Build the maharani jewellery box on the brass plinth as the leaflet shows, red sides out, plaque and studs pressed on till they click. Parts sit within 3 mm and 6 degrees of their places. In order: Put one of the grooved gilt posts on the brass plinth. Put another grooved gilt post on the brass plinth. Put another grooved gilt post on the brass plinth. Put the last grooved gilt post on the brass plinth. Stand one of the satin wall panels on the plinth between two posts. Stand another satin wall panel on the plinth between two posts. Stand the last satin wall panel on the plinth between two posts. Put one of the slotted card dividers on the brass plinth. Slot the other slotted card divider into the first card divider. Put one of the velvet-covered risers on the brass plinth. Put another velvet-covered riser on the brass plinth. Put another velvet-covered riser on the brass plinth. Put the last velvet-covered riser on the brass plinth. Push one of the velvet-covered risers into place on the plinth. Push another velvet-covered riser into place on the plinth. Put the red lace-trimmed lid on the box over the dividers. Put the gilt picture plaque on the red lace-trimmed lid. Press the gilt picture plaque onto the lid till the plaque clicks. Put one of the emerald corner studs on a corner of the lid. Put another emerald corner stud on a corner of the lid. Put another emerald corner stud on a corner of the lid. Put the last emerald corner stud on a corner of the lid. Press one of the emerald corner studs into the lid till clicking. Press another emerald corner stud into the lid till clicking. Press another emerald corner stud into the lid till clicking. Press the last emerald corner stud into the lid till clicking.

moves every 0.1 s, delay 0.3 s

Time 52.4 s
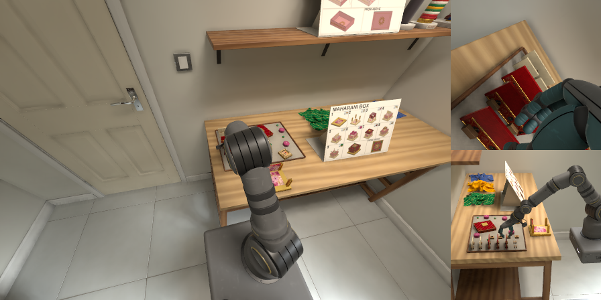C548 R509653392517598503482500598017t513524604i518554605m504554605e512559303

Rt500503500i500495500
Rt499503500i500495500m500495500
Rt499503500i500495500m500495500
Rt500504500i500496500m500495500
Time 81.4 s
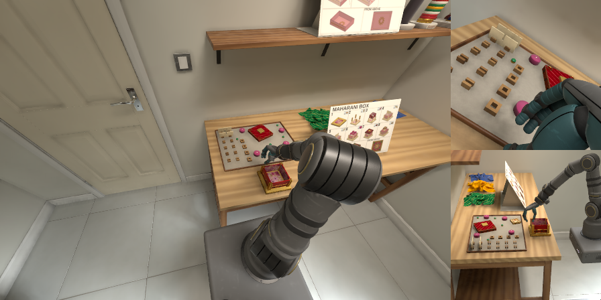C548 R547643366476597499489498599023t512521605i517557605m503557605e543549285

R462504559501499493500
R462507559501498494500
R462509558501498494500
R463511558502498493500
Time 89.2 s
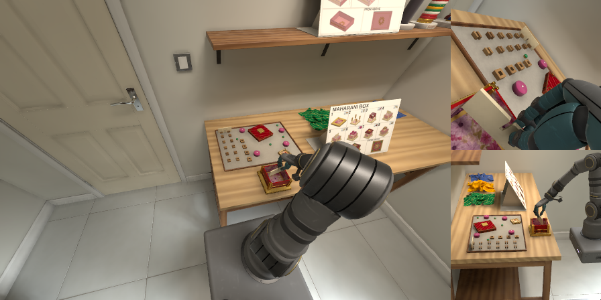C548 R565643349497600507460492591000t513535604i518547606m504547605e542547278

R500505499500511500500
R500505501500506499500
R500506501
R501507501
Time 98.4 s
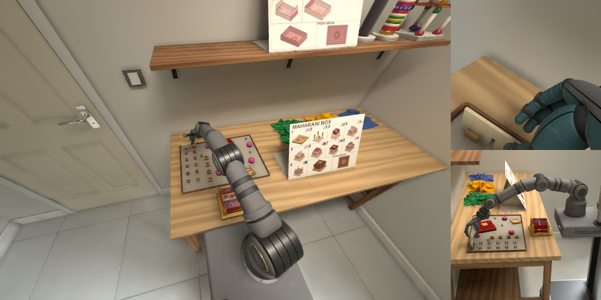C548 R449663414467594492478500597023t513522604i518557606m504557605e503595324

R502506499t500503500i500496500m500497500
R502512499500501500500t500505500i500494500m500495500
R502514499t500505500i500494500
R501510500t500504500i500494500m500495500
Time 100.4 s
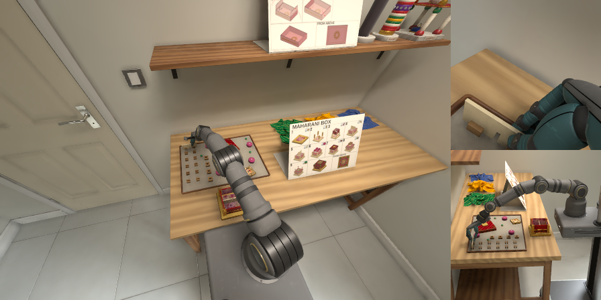C548 R449668413467594493478500598000t513531604i518543606m504545605e503597325

Ri499495498
hold
hold
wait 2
Ri500497499
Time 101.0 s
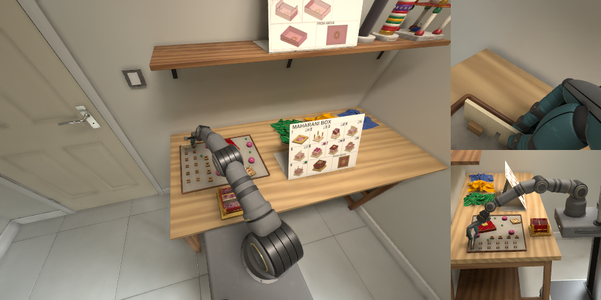C548 R449668413467594493478500598000t513531604i517543606m504545605e503596325

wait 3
R501490500
R503480497500499500500
R511474486500493500500
R522474471500487500500
R532475458500481500500
R536475448500476500500
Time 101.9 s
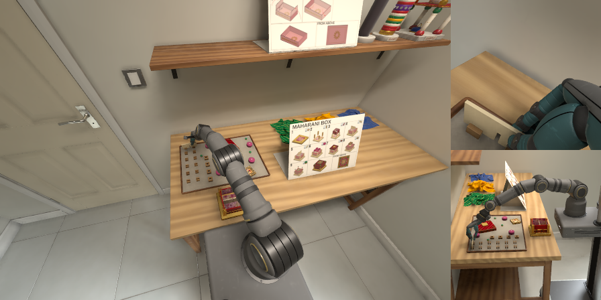C548 R450664413467594492477500597000t513532604i517543606m504545605e504591324

R538476444500474500500
R539477442499473500500e548462479
R541481442499473500500
R541485441499473500500
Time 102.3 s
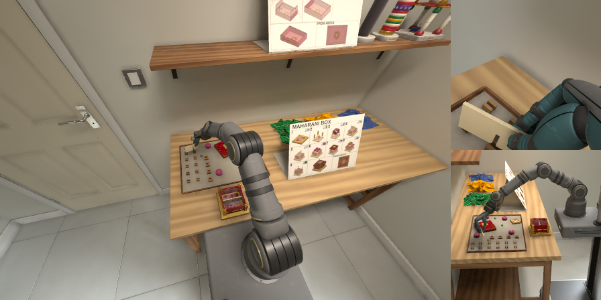C548 R461655397470594485455499589000t513532604i517543606m504545605e522572319

R542490441499472500500
R542494440499472500500
R542497440499472500500
R542499440498472500500
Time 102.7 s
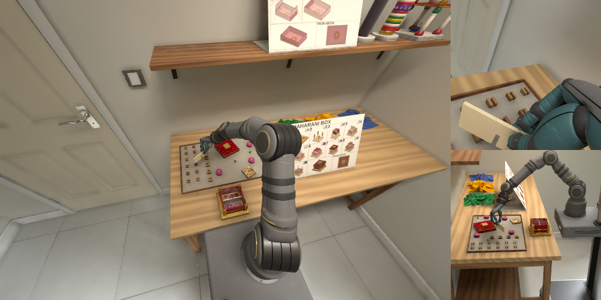C548 R473649378475594478431499573000t513532604i517543606m504545605e533563312

R542499440498472500500
R542500441499473500500
R540500442499473500500
R537501446499475500500
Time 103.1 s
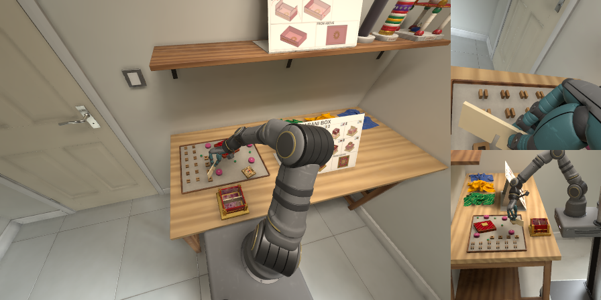C548 R488647356485594471411499545000t513532604i517544606m504545605e541556303

R529504458498480500500
R521507471499486500500
R511506485
R505503494
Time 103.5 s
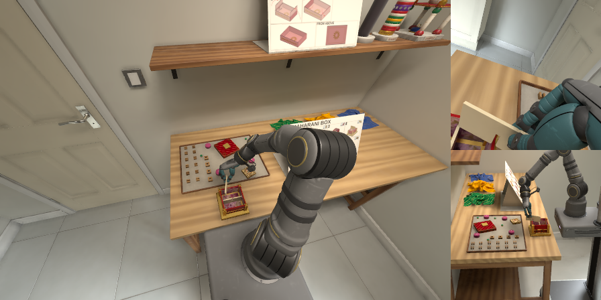C548 R503648334495594467401499513000t513532604i517544606m504545605e542551293

R501500499499499499500
hold
hold
R500501502498504504500
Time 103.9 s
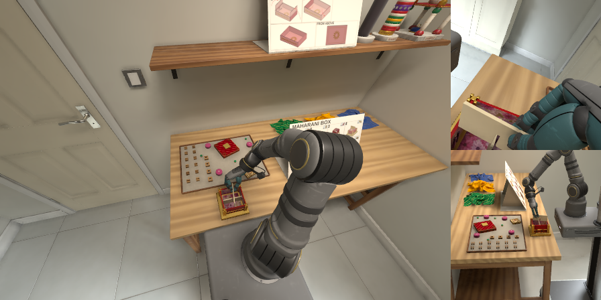C548 R509650327499594466400499501000t513532604i517544606m504545605e543551291

R500502503496507507500
R501502503496507507500
R501502502
R500504501
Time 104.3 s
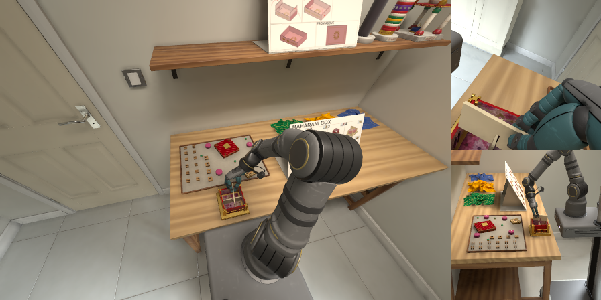C548 R508650327499594465400499501000t513532604i517544606m504545605e543551292

R500506500500499500500
R499507500500493500500
R498506500500488500500
R496506500500484500500
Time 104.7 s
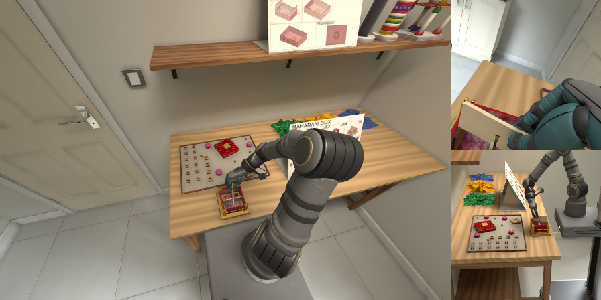C548 R508651327491592462401493508000t513532604i517544606m504545605e546552294

R496505500500484500500
R498505500500488500500
R499505500
R500506500
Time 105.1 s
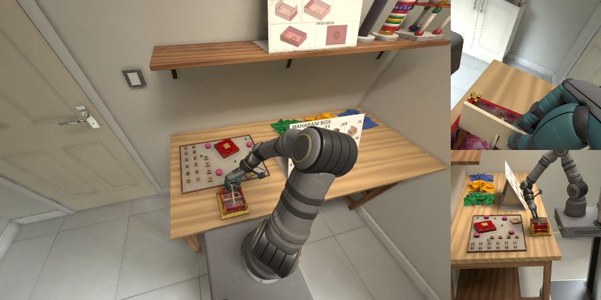C548 R507653327496592461401493492000t513532604i517544606m504545605e547556300

R500507500
hold
hold
hold
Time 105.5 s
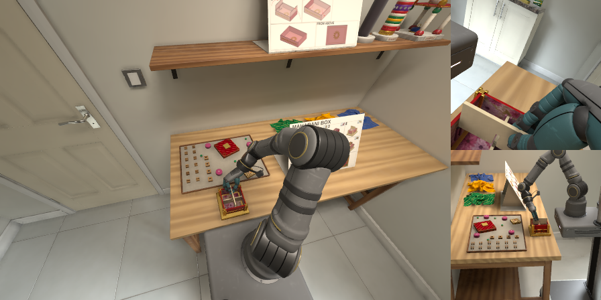C548 R507656327499592461401493485000t513532604i517544606m504545605e547557302

R500507501
R501514501
R501519501
R500517500
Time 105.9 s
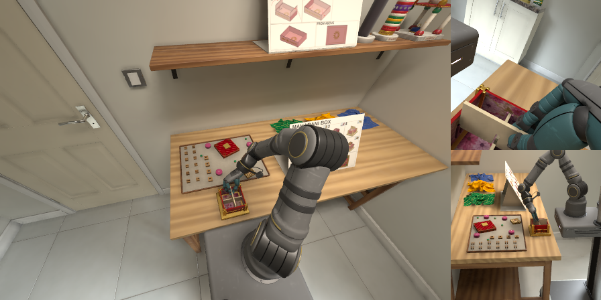C548 R507656327499592461401493485000t513532604i517544606m504545605e548558302

R500514500
R500509500
R500505501
hold
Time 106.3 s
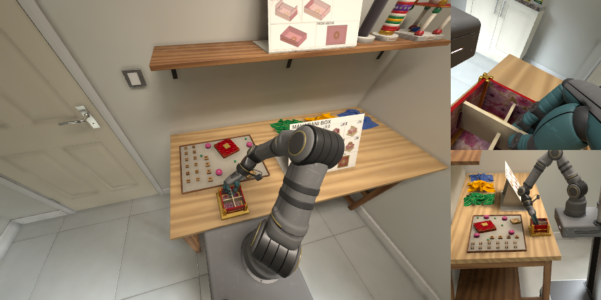C548 R507663327499592461401493485000t513532604i517544606m504545605e549562307

hold
hold
hold
R501500500t501508497i500497499m500498499
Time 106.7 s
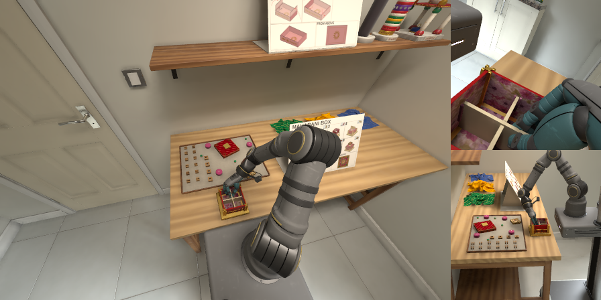C548 R507665327499592461401493485000t513532604i517544606m504545605e550562308

Rt500503499i500499500m500499500
Rt500499500i500501500m500501500
R500499500t500499500i500502500
R500494500t500498500m500502500
R500488500t500498500i500503501m500503500
R500481500t500495500i500509500m500506500
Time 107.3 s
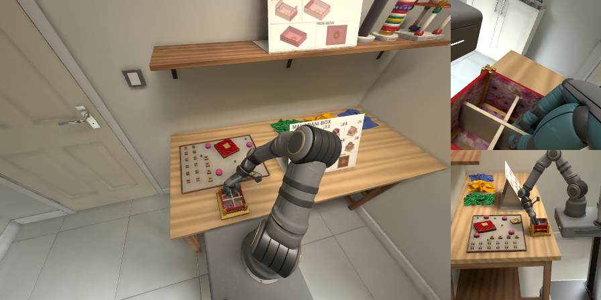C548 R507665327499592461401493485001t513531604i518544606m503546606e550562308

R500477501t500489500i500520499m500510500
R500477500t500492500i500515499
R500481500t500497500i500507499
R500489500500500500500i500499500
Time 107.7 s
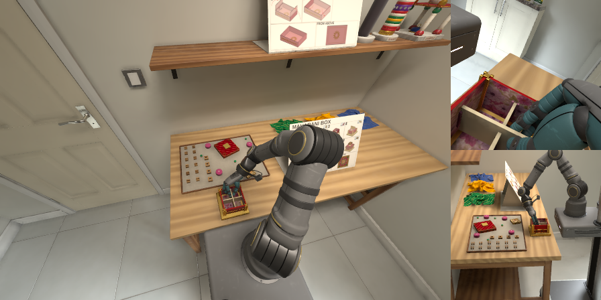C548 R507660327499592461401493485010t512527604i517548606m503550605e548559304

hold
hold
Ri500499500
hold
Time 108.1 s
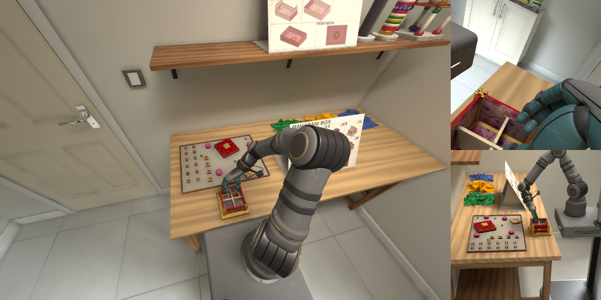C548 R507654327500592462401493485024t512521604i517559605m503557605e547556301

hold
hold
hold
R500500501
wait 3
Rt500499500i500501500
Rt500492502i499509502m500493495
Rt500481501i498521501m501484481
Rt500473499i496527498m501482469
Rt500475497i496522496m501489467
Ri498513497m500495479
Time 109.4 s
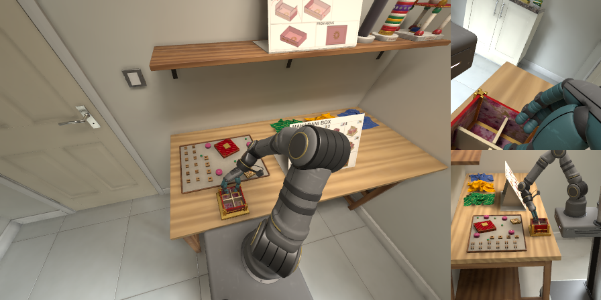C548 R507654327500592462401493485025t512520605i517560606m503556604e547556301

Ri499505499m501498488
hold
Rt501499500m501500496
R500499501t501507502i500498501
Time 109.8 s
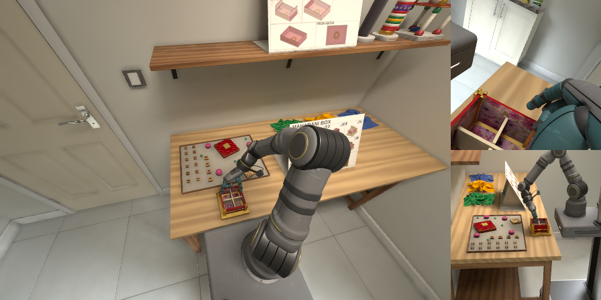C548 R507654327500592462401493485059t512491603i513589604m505537567e547556301

R497498509504499500500t500513501i499493501m500500499
R492497519510497501500t500515501i499489501
R486498533518495502500t500511500i500489501
R481500544523492503500t500500499i500498500
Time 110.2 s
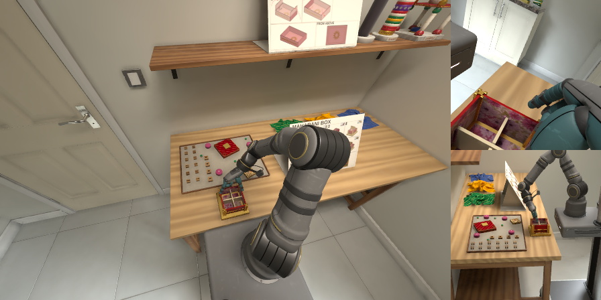C548 R507654327500592462401493485057t513493604i513588604m506537562e547556301

R478508551527491504500t500505500i500493500m500500499
R477516553528490505500t500502500i500496500m500500501
R479524550527491506500
R482529545524492506500t500502500i500499500m500500501
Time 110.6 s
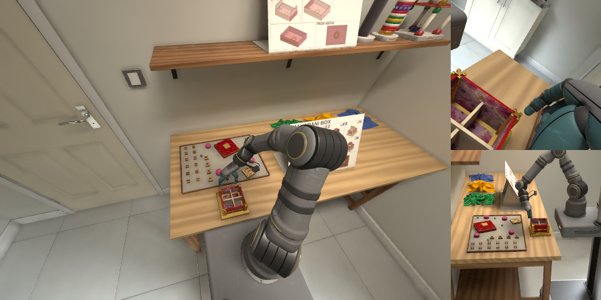C548 R502654341499599484403495476041t513504604i513577606m505537562e546558304

R487528535519494505500t500506500i500495500m500500498
R490522524513496503500t500499500i500499500m500500499
R495512513508498502500t500499500
R498505505i500501500m500500501
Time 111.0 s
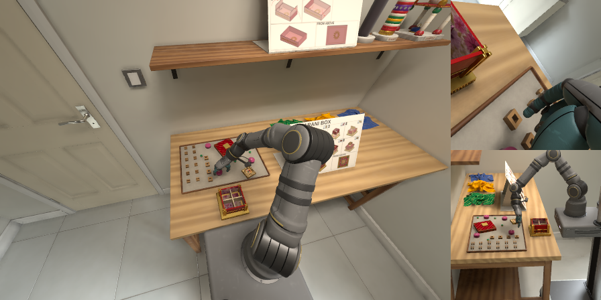C548 R495661357494599512406498465035t513507605i513573605m505537563e547564311

R500501501t500499500
hold
hold
R501506500t500505500i500496500
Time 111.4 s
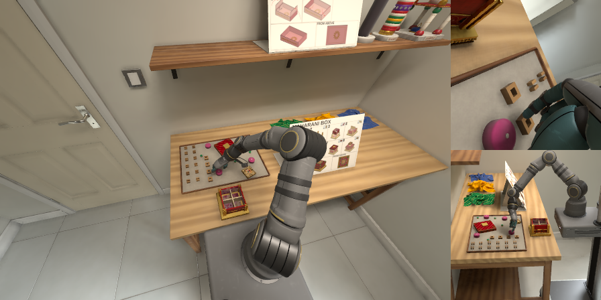C548 R492667364490597524408500461034t513508605i513571606m505537562e549569315

R501512500
R501514500i500496500
R500510500t500504500i500495500
R500505500t500504500i500495500
Rt500504500i500495500
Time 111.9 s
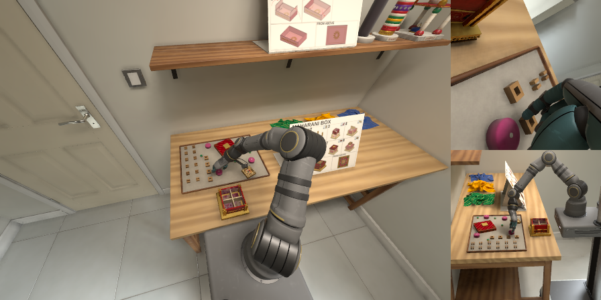C548 R492669364490597524408500462030t513510605i513569606m505537562e549570316

Rt500504500i500494500
R500498500t500504500i500494500
R500490500t500501500i500498500
R501480497500499500500t500505499i501495499m500500499
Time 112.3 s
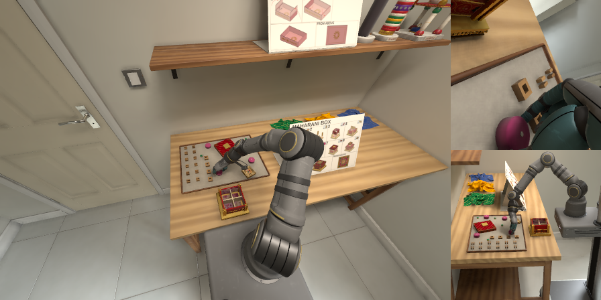C548 R492672364490597524408500462022t513515605i513563606m505537562e550572317

R504470487500494500500t500509498i501492498m500500497
R507464475500488500500
R510461464500483500500t501510498i501491498m500500497e496470468
R513464456499479500500m500500497
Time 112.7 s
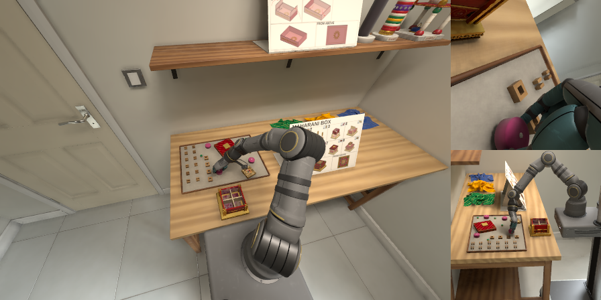C548 R492669364490597524408500461021t513515605i513561606m505537562e550570316

R515472449499476500500t501509499
R515482445499474500500m500500497
R515492445499474500500
R514500450499476500500
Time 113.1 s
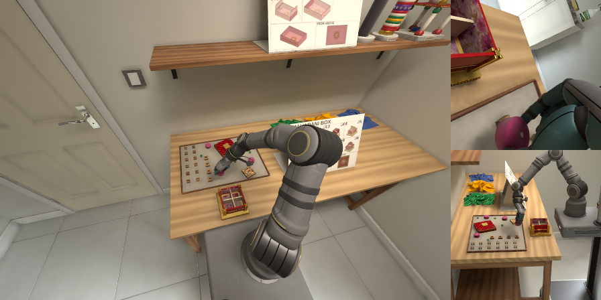C548 R495655352486596522417500445019t513517604i513561605m505537558e549560305

R511507463499482500500m500500498
R507510476500488500500
R503508488
Rm500501498
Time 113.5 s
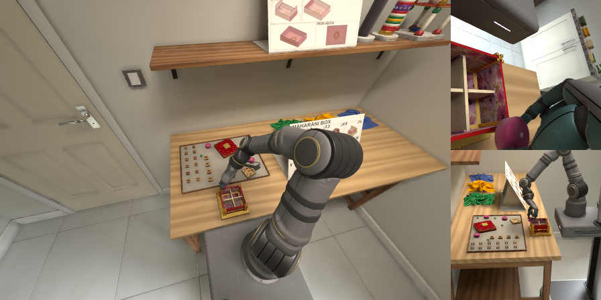C548 R501651331479596516440500420020t513516605i513561605m505537556e546552293

hold
hold
R501502501
R501505502499499500500
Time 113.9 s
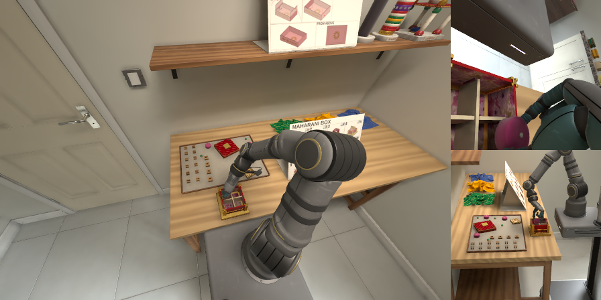C548 R502654326478596514446500416020t513516605i513561605m505538553e546552293

R501510502
R500514501500500500500
R500512500
R500508500
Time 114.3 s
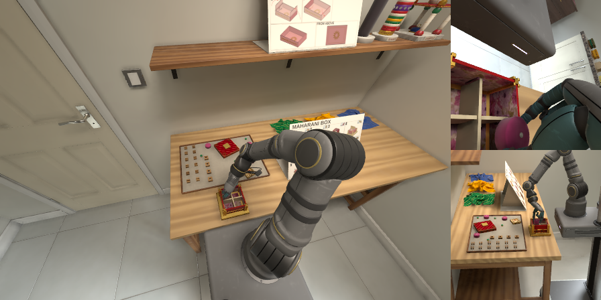C548 R502655326478597514447500415020t513516605i513561605m505538553e547553294

hold
hold
hold
Rt501507499i500493499
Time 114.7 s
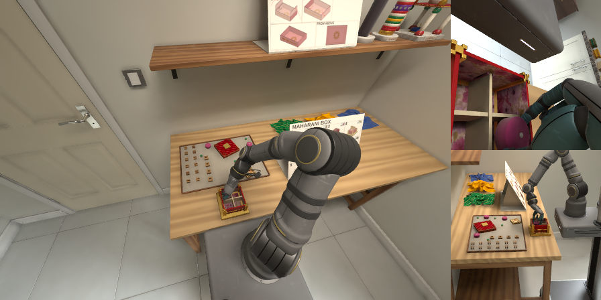C548 R502659326478597514447500415020t513516605i513561605m505538553e549555298

Rt500502500i500498500
Rt500499500i500501500
Rt500499500
Rt500498500i500502500
Rt500497500i500502500
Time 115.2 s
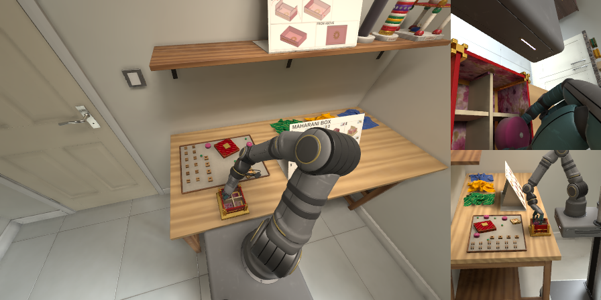C548 R502659326478597514447500415021t513516605i512561605m505538553e549555298

Ri500503500
Ri500502500
hold
R500495500
